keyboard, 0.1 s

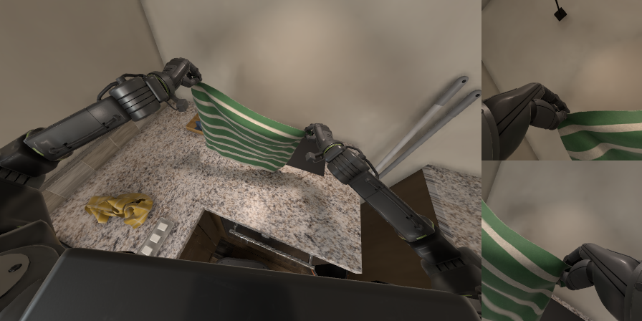R 224 413 404, -29 75 59, 19 -56 81, 0, tips 9 47 99, 19 41 104, 3 51 106, -10 41 102, -23 43 92. L -130 250 468, 32 70 64, -18 70 -69, 0, tips 13 -44 101, 19 -47 105, 3 -46 105, -10 -41 102, -23 -43 92. Base. Head 6 54. Camera 1605, 0 81 58, 100 0 0

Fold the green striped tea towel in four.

R> d4 r13 w2 i1 l2 L> a4 f6
